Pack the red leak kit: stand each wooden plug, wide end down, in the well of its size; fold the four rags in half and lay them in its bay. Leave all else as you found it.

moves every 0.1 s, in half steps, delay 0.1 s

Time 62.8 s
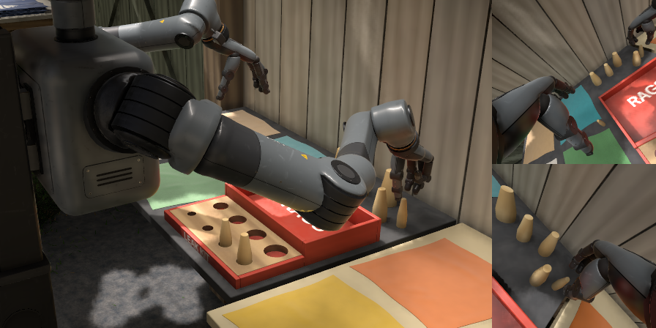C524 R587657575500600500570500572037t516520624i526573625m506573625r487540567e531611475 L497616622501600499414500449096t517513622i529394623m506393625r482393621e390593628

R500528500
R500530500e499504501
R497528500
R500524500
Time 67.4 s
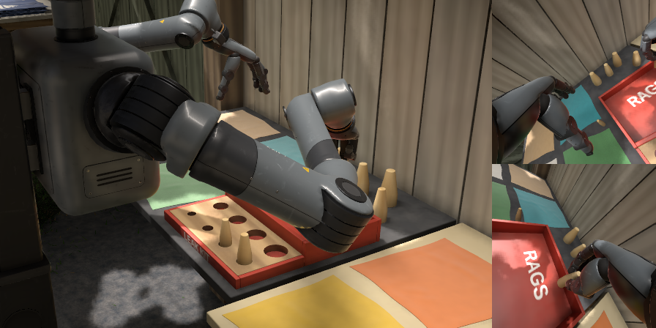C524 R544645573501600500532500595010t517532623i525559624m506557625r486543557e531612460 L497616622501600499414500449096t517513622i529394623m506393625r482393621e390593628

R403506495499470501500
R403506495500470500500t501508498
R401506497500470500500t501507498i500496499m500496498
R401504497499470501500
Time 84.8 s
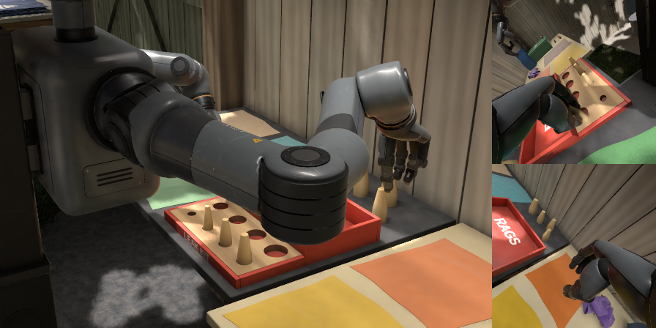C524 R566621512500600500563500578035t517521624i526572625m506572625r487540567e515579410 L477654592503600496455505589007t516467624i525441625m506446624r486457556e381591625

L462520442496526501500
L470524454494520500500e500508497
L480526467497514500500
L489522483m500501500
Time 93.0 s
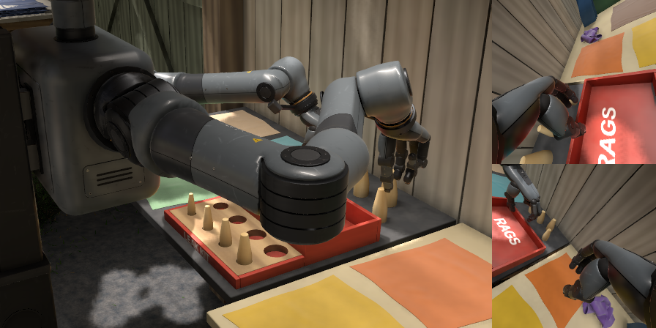C524 R566621512500600500563500578035t517521624i526572625m506572625r487540567e515579410 L546647581500600500405500532044t517484624i526422625m506423624r487460566e439612617

L593502500501466499500
L585510500503470497500
L575520501503476497500
L558526503501482499500
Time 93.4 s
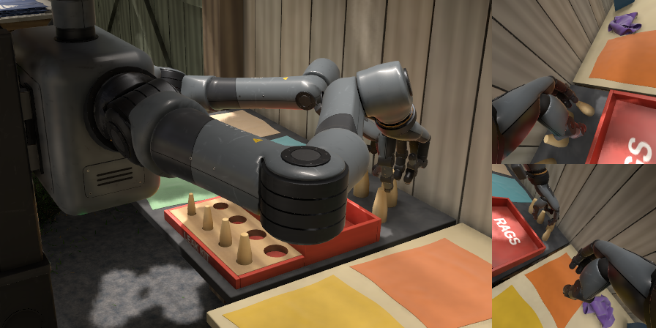C524 R566621512500600500563500578035t517521624i526572625m506572625r487540567e515579410 L566648581499600500400499509044t517484624i526422625m506423624r487460566e456610606

L539530504501488499500
L524524505
L513516505
L507508502
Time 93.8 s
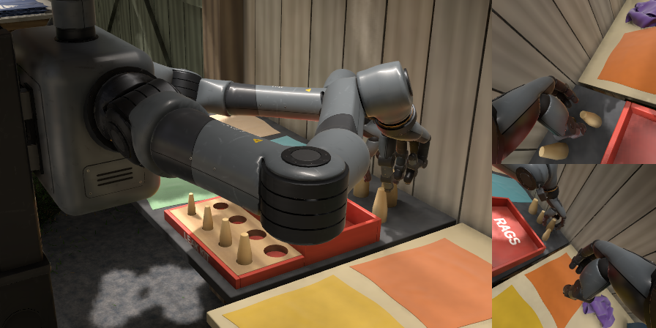C524 R566622512500600500563500578035t517521624i526572625m506572625r487540567e515579410 L575653581499600500400499499044t517484624i526422625m506423624r487460566e463609599

hold
L500500500500498500500
hold
hold
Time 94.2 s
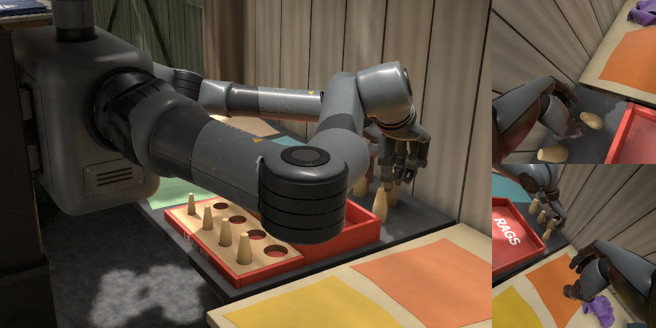C524 R566621512500600500563500578035t517521624i526572625m506572625r487540567e515579410 L576654582499600500400499499044t517484624i526422625m506423624r487460566e464609598

L499504499
L499508499
L499516499
L497524497
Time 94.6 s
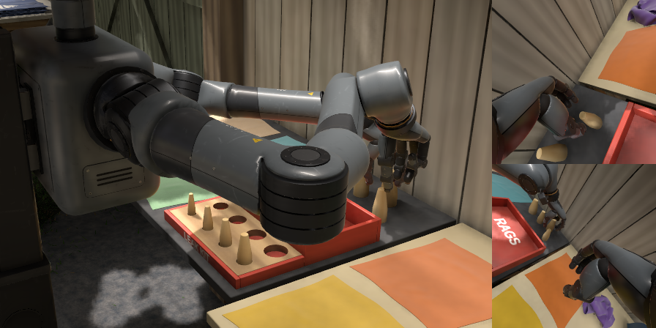C524 R566621512500600500563500578035t517521624i526572625m506572625r487540567e515579410 L576655582499600500400499498044t517484624i526422625m506423624r487460566e464609598

L497532497
L496534498
L497532497
L497526497
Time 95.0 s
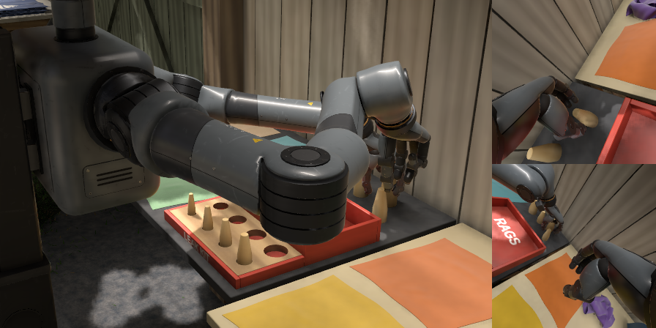C524 R566621512500600500563500578035t517521624i526572625m506572625r487540567e515579410 L576661581499600500400499498044t517484624i526422625m506423624r487460566e463611596

L497518497
L499510499
hold
hold
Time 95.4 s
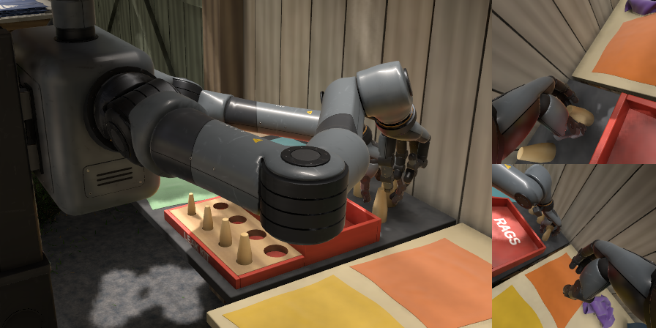C524 R566621512500600500563500578035t517521624i526572625m506572625r487540567e515579410 L575665580499600500400499498044t517484624i526422625m506423624r487460566e463613595

hold
Lt500494500i500505500m500505500
hold
Lt500494500i500505500m500505500
Lt500495500i500505500m500505500
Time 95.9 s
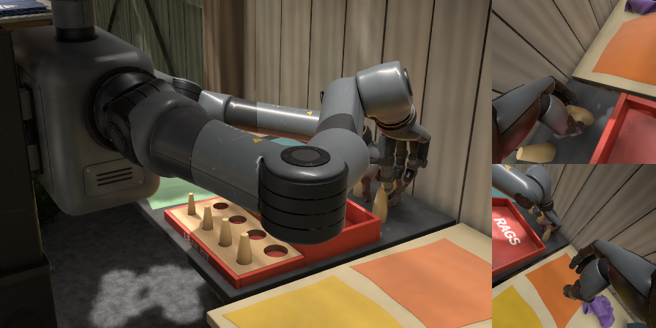C524 R566621512500600500563500578035t517521624i526572625m506572625r487540567e515579410 L575665580499600500400499498035t517479624i526427625m506427624r487460566e463613595

Lt500495500i500505500m500505500
Lt500495500i500505500m500505500
Lt500495500i500505500m500505500
Lt500495500i500505500m500505500
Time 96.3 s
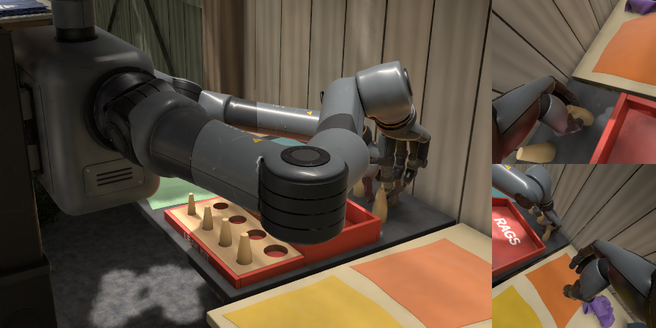C524 R566621512500600500563500578035t517521624i526572625m506572625r487540567e515579410 L575665580499600500400499498024t517473624i525433625m506433624r487460566e463613595

Lt500500499i500501500m500505500
Lm500505500
L500502500t501494498i500503499m500501499
Lt501489498i500505499m500501499r500500498
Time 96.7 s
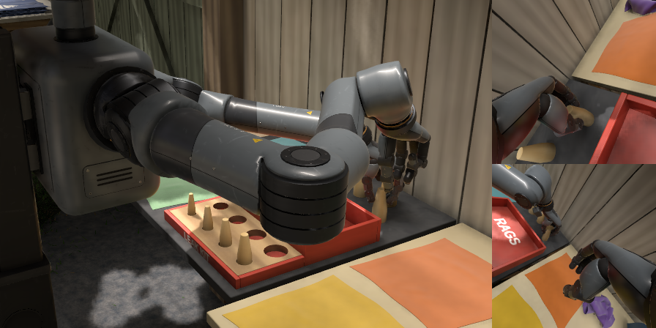C524 R566621512500600500563500578035t517521624i526572625m506572625r487540567e515579410 L575665580499600500400499498021t517474624i525434625m506438625r487460566e463613595

Lt501488498r500500497
Lt501490498m500502499
Li500506499m500503499r500500497
Lr500500497
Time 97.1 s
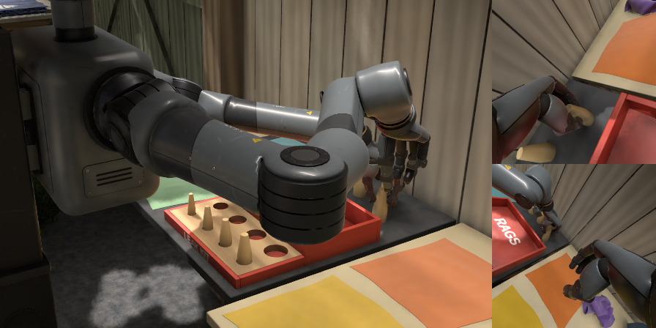C524 R566621512500600500563500578035t517521624i526572625m506572625r487540567e515579410 L575665580499600500400499498019t517471623i525434625m506436625r487460564e463613595

Lm500504498r500500497
Lt501490498i499507498r500500497
Lt501489497m500505498
L500498500r500499497
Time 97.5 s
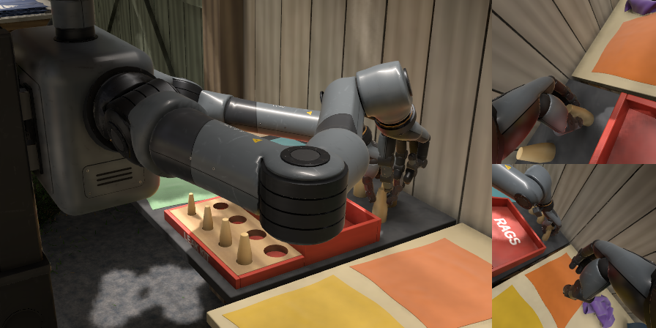C524 R566621512500600500563500578035t517521624i526572625m506572625r487540567e515579410 L575665580499600500400499498019t516471624i525435625m506437624r487460560e463613595

L500490500m500504499
L500478500
R500498500 L499462499500502500500r500499499e501484516
L499446499
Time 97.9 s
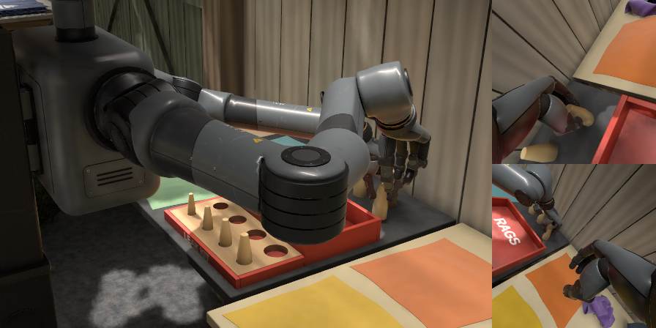C524 R566622512500600500563500578035t517521624i526572625m506572625r487540567e515579410 L575662580499600500400499498019t516471623i525434625m506437624r487459557e463613596

L497432500500502500500
L482430498500506500500
L453440503500514500500
L425462504499520501500
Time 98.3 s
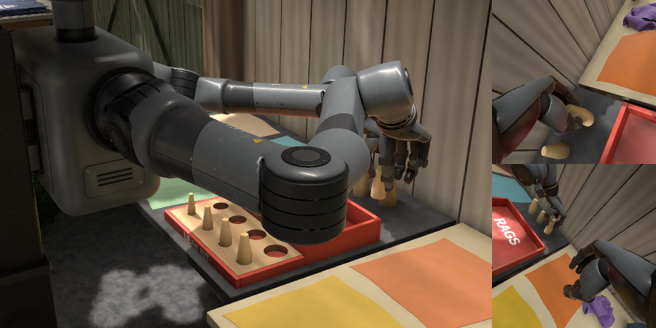C524 R566621512500600501563500578035t517521624i526572625m506572625r487540567e515579410 L572648580500600501400500502018t516470623i525434625m506437624r487458557e462609601

L406484508499524501500
L399498509499526501500
L399502509499526501500e415508552
L401502508500526503500
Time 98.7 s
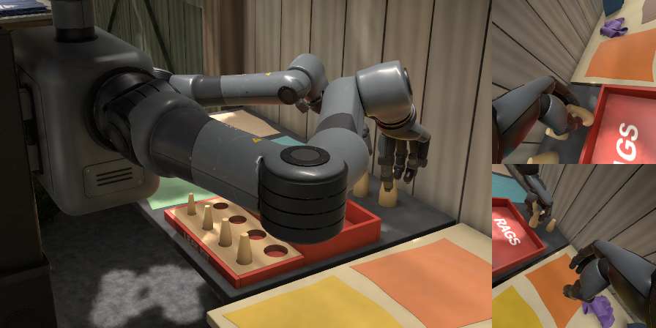C524 R566621512500600501563500578035t517521624i526572625m506572625r487540567e515579410 L553645582501600500402501520018t516470623i525434625m506437624r487458557e447612612

L398502508500526503500
L398502508497526503500
L398502508497526503500
L398502508500526503500
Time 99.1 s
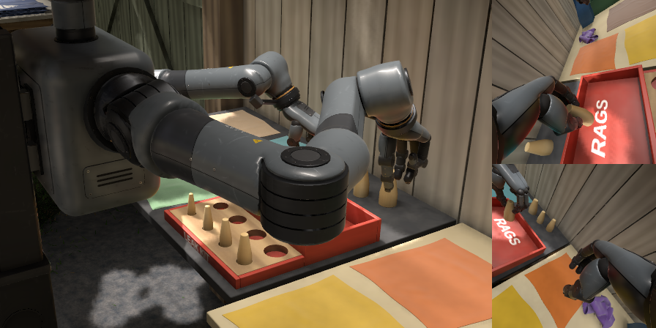C524 R566621512500600501563500578035t517521624i526572625m506572625r487540567e515579410 L534645584501600501407501536018t516470623i525434625m506437624r487458557e428612621

L399502509500526503500
L399500509499526501500
L399500509497526503500
L398502508497526503500
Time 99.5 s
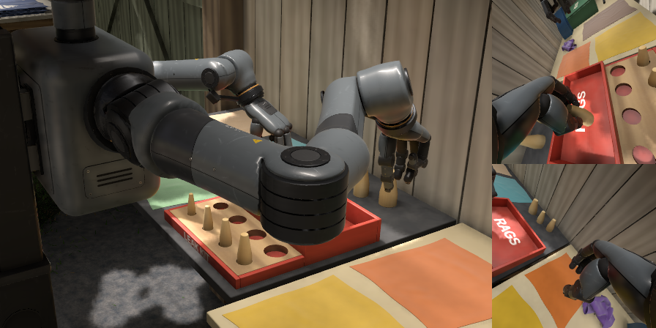C524 R566621512500600501563500578035t517521624i526572625m506572625r487540567e515579410 L512645586501600501415500553018t516470623i525434625m506437624r487458557e408607626

L399502509499526501500
L409512508499524501500
L428532505499520501500t502490498i499508498r500499500
L452546504500514500500
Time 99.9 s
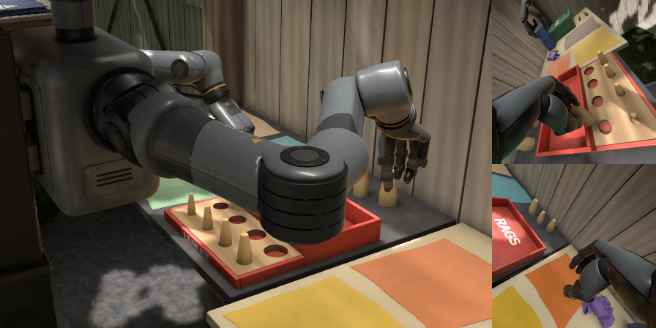C524 R566621512500600501563500578035t517521624i526572625m506572625r487540567e515579410 L489646587501600500428500569018t516470623i525434625m506437624r487458557e388596626

L476550503501510501500
L490542501
L497528500
L499514501500500500500
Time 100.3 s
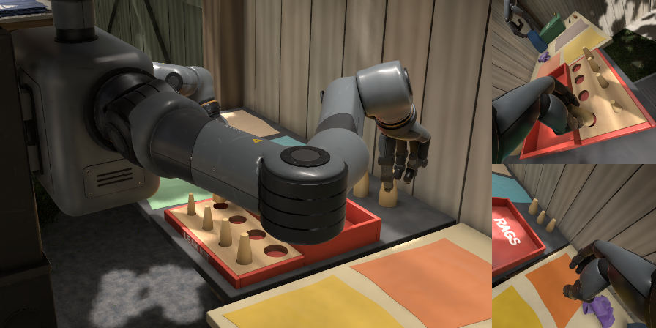C524 R566621512500600500563500578035t517521624i526572625m506572625r487540567e515579410 L484655588501600501432500573019t516471624i525435625m506437624r486457557e383596625

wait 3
L500500500
hold
hold
L500502497
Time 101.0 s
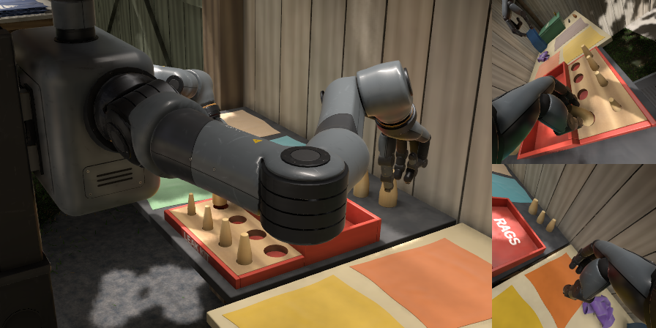C524 R566621512500600500563500578035t517521624i526572625m506572625r487540567e515579410 L484657588501600501432500573019t516471624i525435625m506437624r486457557e383597624

L501504499
L501504499
L501504499
L501504499
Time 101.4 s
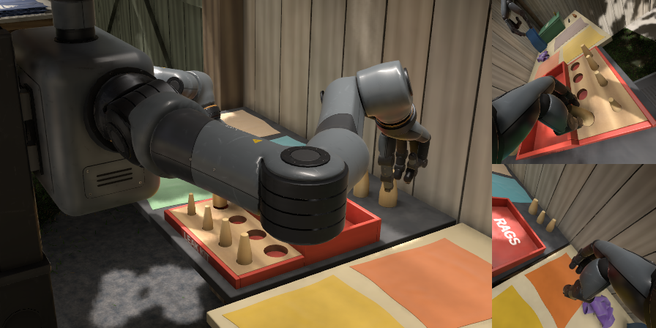C524 R566621512500600500563500578035t517521624i526572625m506572625r487540567e515579410 L484658587501600501432500573019t516471624i525435625m506437624r486457557e383597624

hold
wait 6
L500502500
L500504500
L500504500
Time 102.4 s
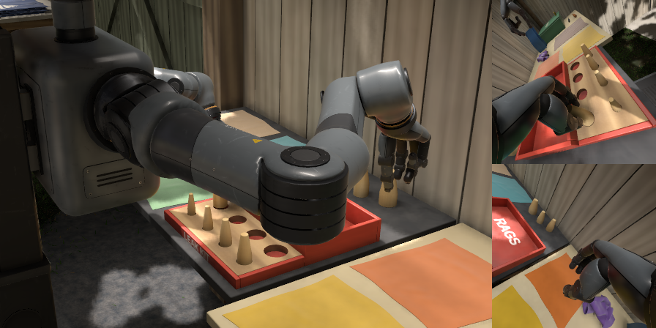C524 R566621512500600500563500578035t517521624i526572625m506572625r487540567e515579410 L484658587501600501432500573019t516471624i525435625m506437624r486457557e384598624

L500504500
L500504500
L500504500
L500504500
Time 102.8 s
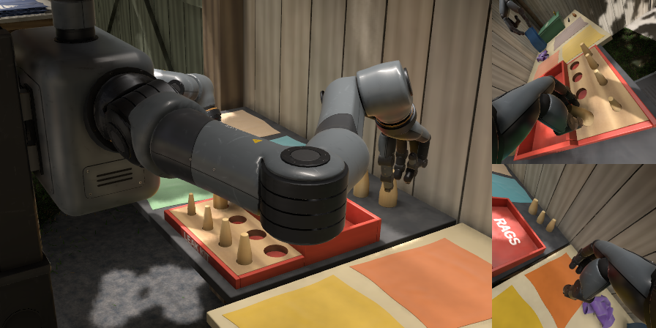C524 R566621512500600500563500578035t517521624i526572625m506572625r487540567e515579410 L485659587501600501432500573019t516471624i525435625m506437624r486457557e384599624

hold
hold
hold
L500502500
L500506500
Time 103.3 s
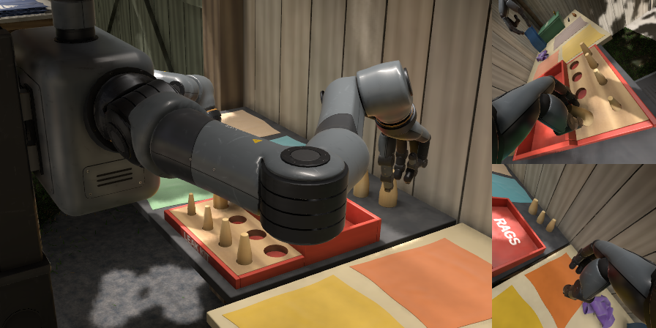C524 R566621512500600500563500578035t517521624i526572625m506572625r487540567e515579410 L485660587501600501432500573019t516471624i525435625m506437624r486457557e384599624

L500508500
L500508500
L500508500
L500508500
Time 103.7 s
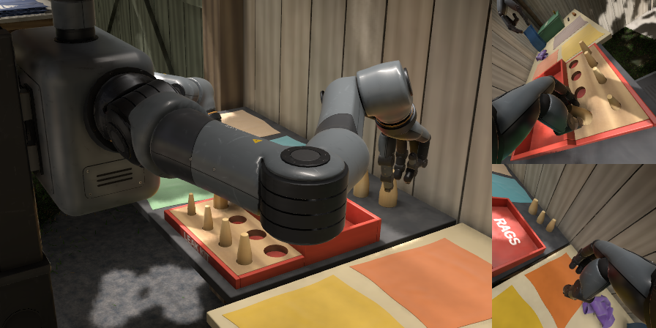C524 R566621512500600500563500578035t517521624i526572625m506572625r487540567e515579410 L485661587501600501432500573019t516471624i525435625m506437624r486457557e384600624

hold
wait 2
Lt501494499i500504499m500502499
Lt500501500i500501500m500501500
Li500499500m500499500
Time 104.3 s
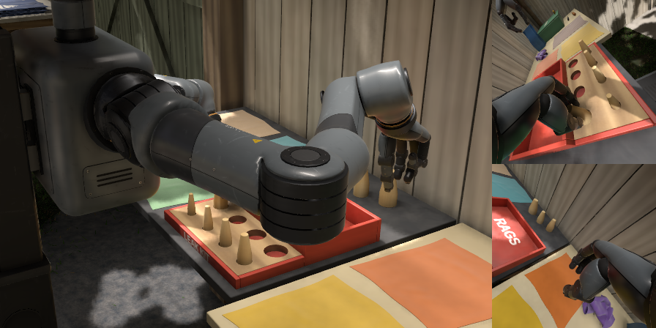C524 R566621512500600500563500578035t517521624i526572625m506572625r487540567e515579410 L485663587501600501432500573019t516471624i525435625m506437624r486457557e384600624

Lt500501500i500498500m500498500
Lt500501500i500497500m500497500
Lt500502500i500497500m500497500
Lt500508500i501493500m500492500r500501504
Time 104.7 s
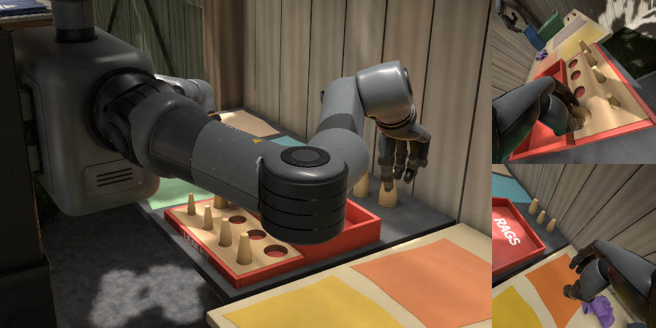C524 R566621512500600500563500578035t517521624i526572625m506572625r487540567e515579410 L485662587501600501432500573023t516473624i525433625m506435624r486457557e384600624

Lt500512500i501490500m500488500r500501505
Lr500501505
Lt501505499m500494500r500501505
Lr500501504
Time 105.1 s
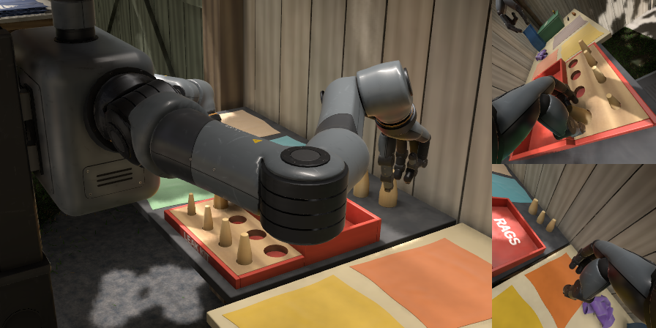C524 R566621512500600500563500578035t517521624i526572625m506572625r487540567e515579410 L485662587501600501432500573044t516484624i526423625m506424624r487458561e384600624

Lr500501504
hold
hold
hold
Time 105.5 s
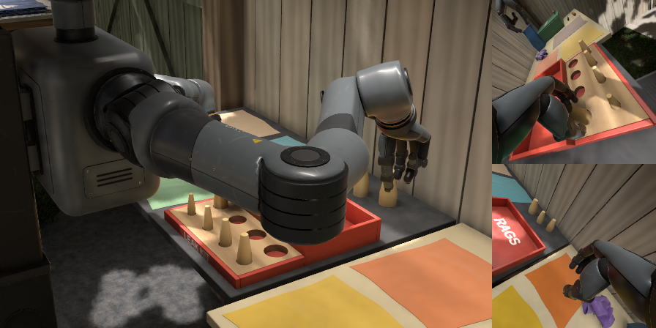C524 R566621512500600500563500578035t517521624i526572625m506572625r487540567e515579410 L485662587501600501432500573047t517485623i526422625m506422625r487459567e384600624

hold
L500494500
L500484500
L500470500
L503456500500498500500
L510440502499494501500
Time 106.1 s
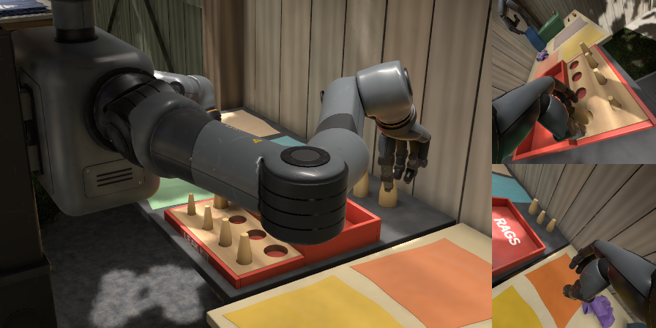C524 R566621512500600500563500578035t517521624i526572625m506572625r487540567e515579410 L485659587501600501432500573047t517485623i526422625m506422625r487459567e384599624

L522434506499490501500
L550456516500480500500
L578480525500470500500
L592494529500466500500
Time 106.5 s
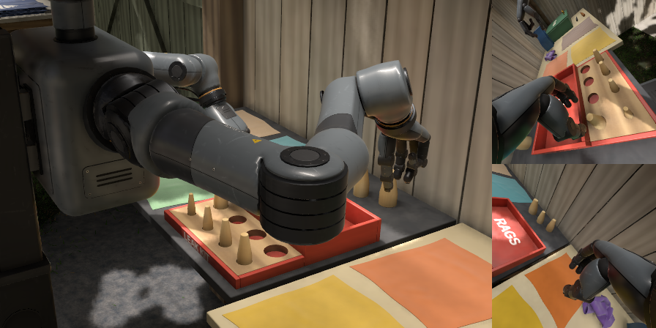C524 R566621512500600501563500578035t517521624i526572625m506572625r487540567e515579410 L490647589500600500426500567047t517485623i526422625m506422625r487459567e387596626

L595498529500466500500
L592500529501466499500
L591500527501464499500
L591498527501464499500
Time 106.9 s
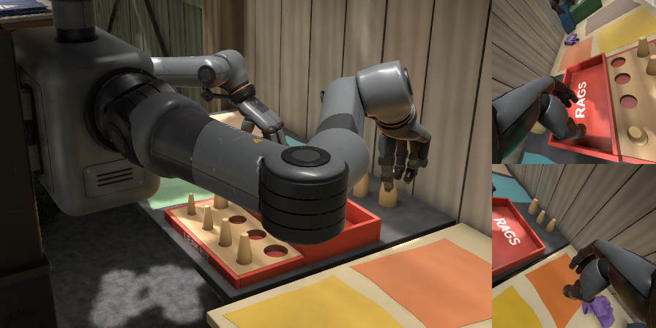C524 R566621512500600500563500578035t517521624i526572625m506572625r487540567e515579410 L510647595499600500411499546047t517485623i526422625m506422625r487459567e403605627

L592498529501464499500
L594500530503464497500
L595500529503464497500
L592500529501464499500
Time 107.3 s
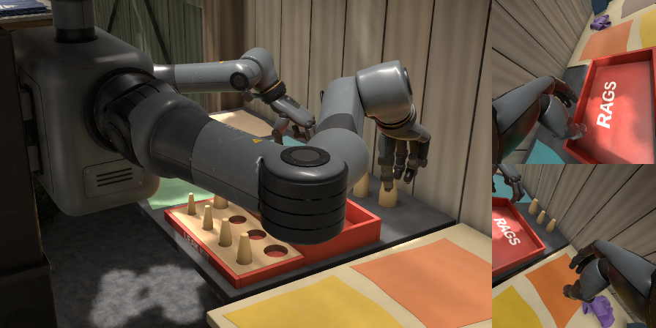C524 R566621512500600500563500578035t517521624i526572625m506572625r487540567e515579410 L528646601499600499403499524047t517485623i526422625m506422625r487459567e420610624

L592498529501464499500
L592498529503464497500
L591500527503466497500
L584508526503470497500
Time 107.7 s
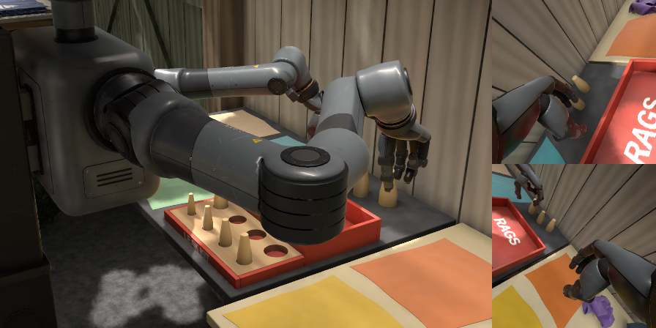C524 R566621512500600500563500578035t517521624i526572625m506572625r487540567e515579410 L550646608499600500400499495047t517485623i526422625m506422625r487459567e439610618

L574518524503474497500
L556524519503482497500
L541526514501488499500
L525522509
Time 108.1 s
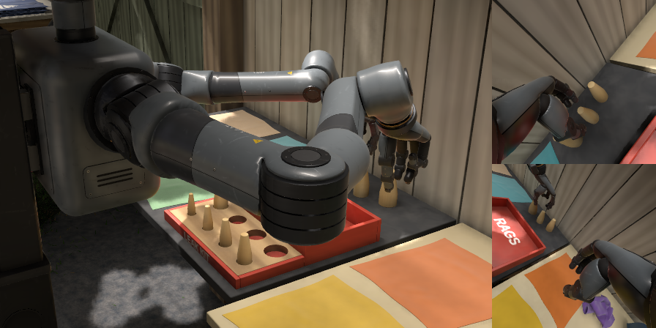C524 R566621512500600500563500578035t517521624i526572625m506572625r487540567e515579410 L567649612499600500403499476047t517485623i526422625m506422625r487459567e453608610

L514516506501496499500
L506510503
hold
hold
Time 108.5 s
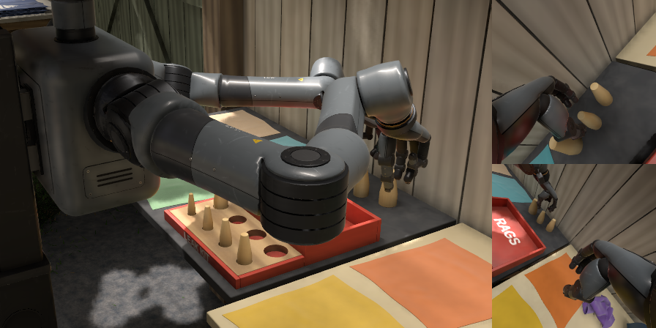C524 R566621512500600500563500578035t517521624i526572625m506572625r487540567e515579410 L570653614499600500404499473047t517485623i526422625m506422625r487459567e457608606

hold
hold
L499504501
L500508500
L500516500
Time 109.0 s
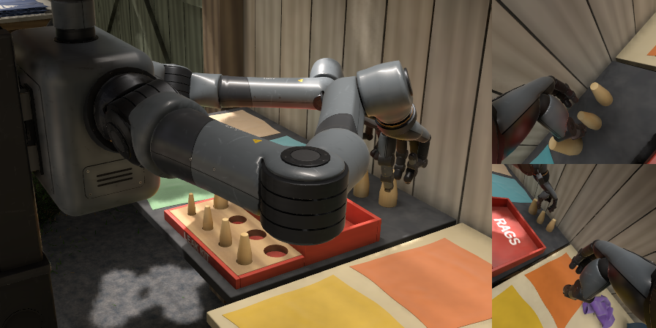C524 R566621512500600500563500578035t517521624i526572625m506572625r487540567e515579410 L570654614499600500404500473047t517485623i526422625m506422625r487459567e457608606

L500524500
L499532501
L497534500
L499532499
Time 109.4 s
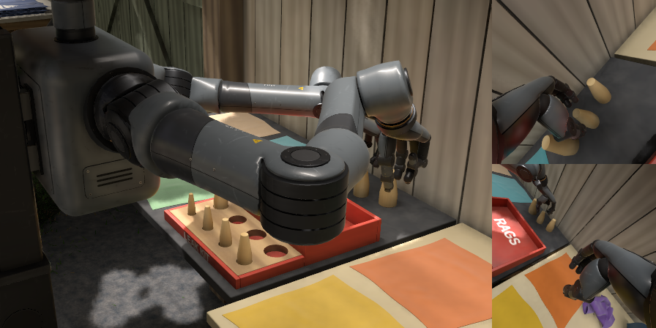C524 R566621512500600500563500578035t517521624i526572625m506572625r487540567e515579410 L570659614499600500404499473047t517485623i526422625m506422625r487459567e457610605

L500528500
L500520500
L500510500
L500504500
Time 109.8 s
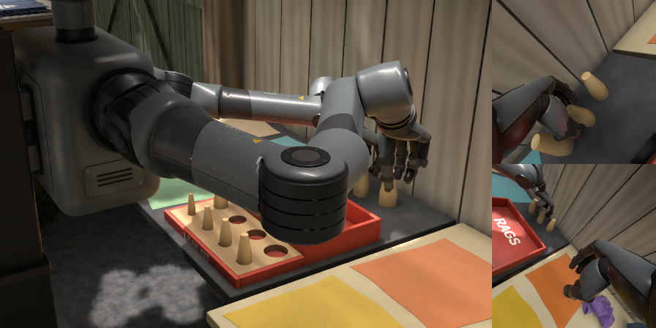C524 R566621512500600500563500578035t517521624i526572625m506572625r487540567e515579410 L570664614499600500404499473047t517485623i526422625m506422625r487459567e457611604

hold
hold
L499500499
hold
Lt500497500i500504499m500503500
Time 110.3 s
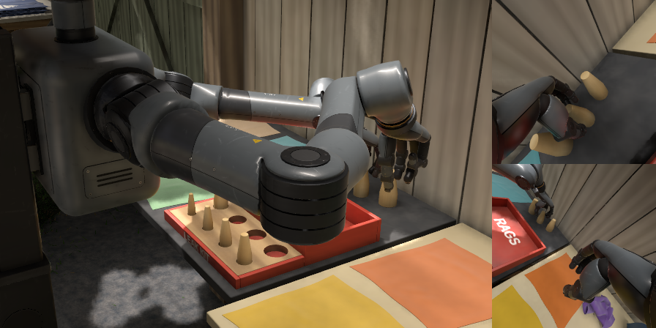C524 R566621512500600500563500578035t517521624i526572625m506572625r487540567e515579410 L570665613499600500404500473047t517485623i526422625m506422625r487459567e457612604

Lt500495500i499506499m500505500
Lm500505500
Lt500496500i500504500m500505500
Lt500497500i500503500m500505500
